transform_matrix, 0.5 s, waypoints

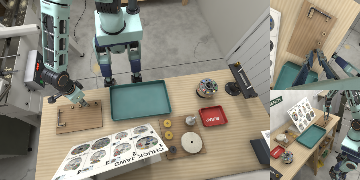R 443 -219 79, 0 0 -100, -76 -65 0, 17. Base. Camera 742 29 809, -41 5 -91, 16 99 -2
matrix: 0.652 -0.758 -0.005 0.443 -0.758 -0.652 -0.001 -0.219 -0.002 0.005 -1.000 0.079; gripper: 0.017
base: 0.000 0.000 0.000

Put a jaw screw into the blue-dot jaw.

matrix: 0.653 -0.757 -0.007 0.443 -0.757 -0.653 -0.011 -0.219 0.004 0.012 -1.000 0.070
